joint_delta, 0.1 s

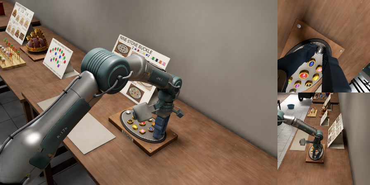R joints 7 52 71 -2 68 -99, 659 -89 50, -20 -1 -98, -98 -6 20, 24. Torso joints 158. Base. Camera -77 -452 785, 71 46 -54, 58 -81 7

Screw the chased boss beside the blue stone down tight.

R501500502503496518488 B500500500
